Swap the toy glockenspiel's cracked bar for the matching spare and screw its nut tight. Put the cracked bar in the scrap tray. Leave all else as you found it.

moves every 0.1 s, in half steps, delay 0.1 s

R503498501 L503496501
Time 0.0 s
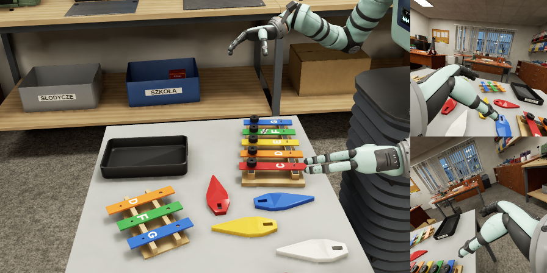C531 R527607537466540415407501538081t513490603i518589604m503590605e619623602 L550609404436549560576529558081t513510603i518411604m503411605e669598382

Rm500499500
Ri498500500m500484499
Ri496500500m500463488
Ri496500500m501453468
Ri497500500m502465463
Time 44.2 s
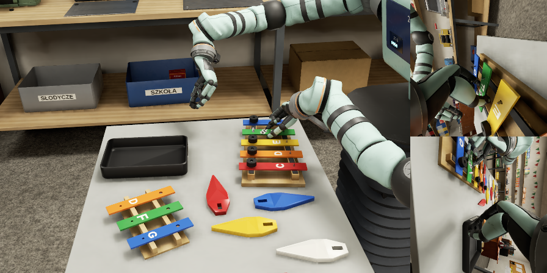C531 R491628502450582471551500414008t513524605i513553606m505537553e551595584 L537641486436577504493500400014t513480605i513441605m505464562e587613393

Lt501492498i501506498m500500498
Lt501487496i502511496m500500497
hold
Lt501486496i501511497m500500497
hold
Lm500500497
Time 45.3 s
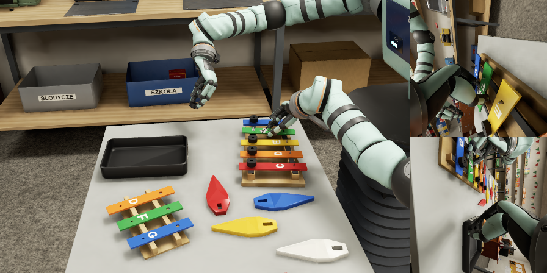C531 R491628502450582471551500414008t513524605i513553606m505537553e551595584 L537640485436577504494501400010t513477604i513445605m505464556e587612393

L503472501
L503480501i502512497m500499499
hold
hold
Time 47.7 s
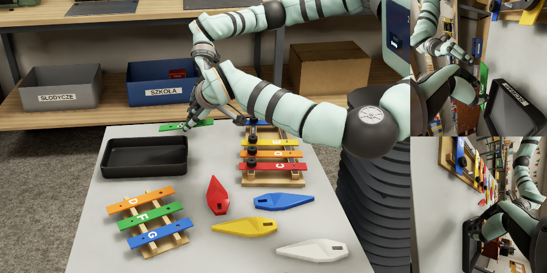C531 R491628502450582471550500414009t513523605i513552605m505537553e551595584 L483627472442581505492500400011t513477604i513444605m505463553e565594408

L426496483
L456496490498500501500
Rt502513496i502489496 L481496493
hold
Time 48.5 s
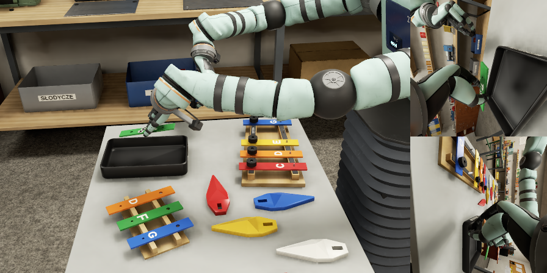C531 R491628502450582471551500414008t513524604i513553605m505537553e551595584 L464627468442582504493500400011t513477604i513444605m505463553e556588428

L509496500
hold
L509496500
hold
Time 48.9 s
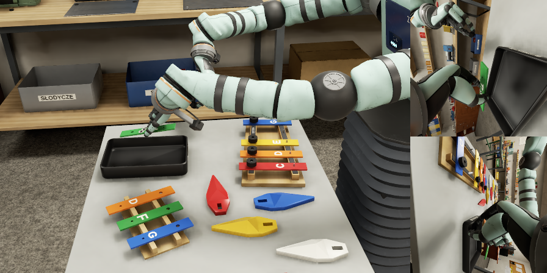C531 R491628502450582471551500414008t513524604i513553605m505537553e551595584 L464627468442582504493499400011t513477604i513444605m505463553e557588427

hold
hold
R502494499 L504500500e495508513
Re494508501 L504512500e494528511
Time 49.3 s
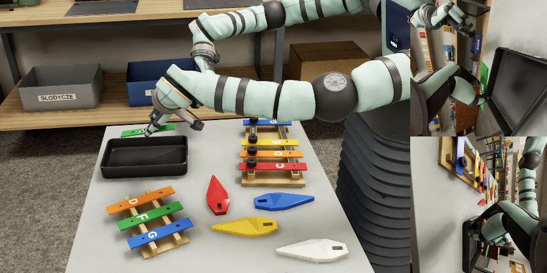C531 R491628502450582471551500414008t513524604i513553605m505537553e551595584 L464627468442582504493499400011t513477604i513444605m505463553e557589427

R504494500e489516505 L504522500501500497500e494546507
Re485520507 L502528499e492556502
Re482520508 L502530499e491562495
Re482522508 L504530498e492566493
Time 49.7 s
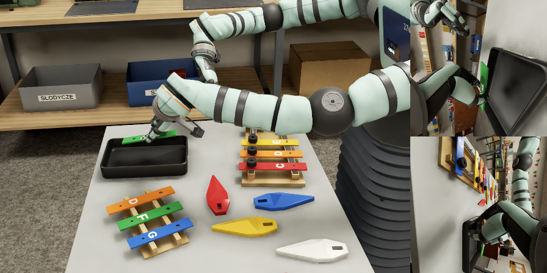C531 R491628502450582471550500414008t513524604i513553605m505537553e549598586 L464632468444582504493500400011t513477604i513444605m505463553e556598427

R502494499e481522507 L504528500e492564493
Re482522504 L504524500t501488497i502513496e491556495
R503496501e486520502 L504518500e492546497
R504496498e489516501 L504510500501500502500e493534499
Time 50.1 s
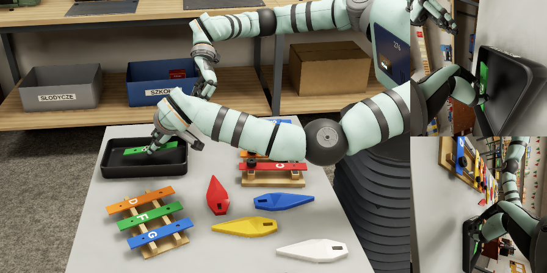C531 R491628502450582471550500414008t513524604i513553605m505537553e546602588 L464639468443582504493500400011t513477604i513444605m505463553e555613424

R504498498e492512497 Le496520502
L506494499
hold
R503498501 L504496500
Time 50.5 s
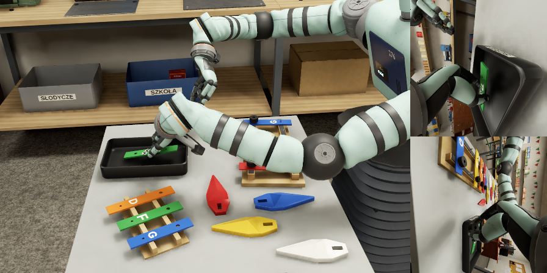C531 R491628502450582471550500414008t513524604i513553605m505537553e544604589 L464642468443582504493500400011t513477604i513444605m505463553e554618423

hold
hold
L502506499
L502514499
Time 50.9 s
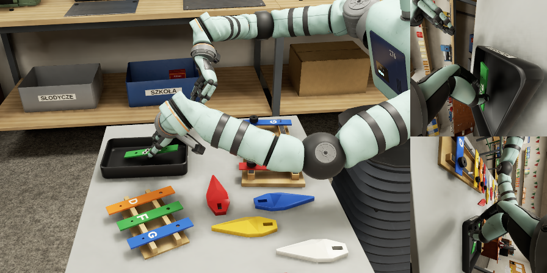C531 R491628502450582471551500414008t513524604i513553605m505537553e544604589 L465641468443582504493500400011t513477604i513444605m505463553e554618423

L502518499
L502516499t500491498i501509498
L502508499498500501500t500497499i500503499
Lt500501500i500499500
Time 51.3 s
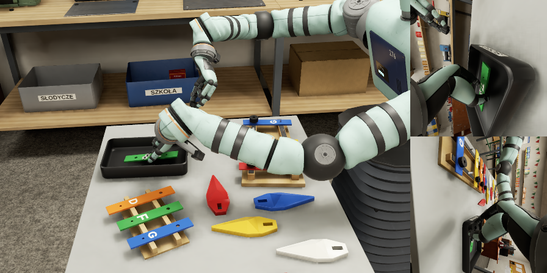C531 R491628502450582471551500414008t513524604i513553605m505537553e544604589 L464646468443582504493500400011t513477604i513444605m505463553e554619424

Li500499500
Lt500502500i500498500
Lt500502500i500498500
Lt500507500i500493500m500500501
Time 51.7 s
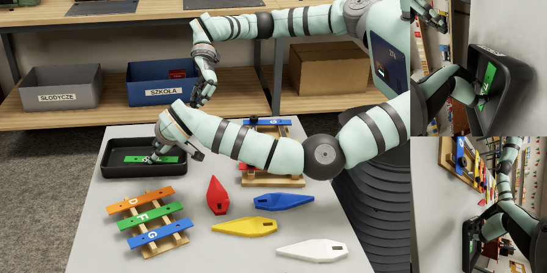C531 R491628502450582471551500414008t513524604i513553605m505537553e544604589 L464646468443582504493499400013t512479604i513443605m505463553e554619424

Lt501507500i501492500m500501505
Lt501505500i501492500m500500505
Lt500502500m500500505
Li500496500m500500505
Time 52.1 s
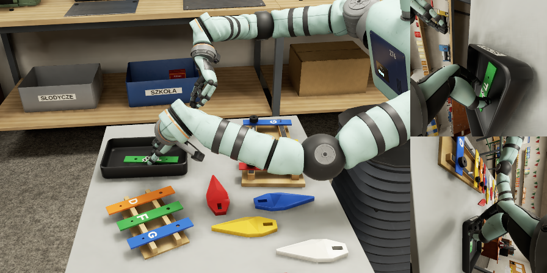C531 R491628502450582471551500414008t513524604i513553605m505537553e544604589 L464646468443582504493499400022t513484604i513437605m505463556e554619424

L504486500i500497501
L504468500i500500501m500500503
L504442498t500495500i500504500m500500501
L503418497496502502500t501490499i501510499m500500498
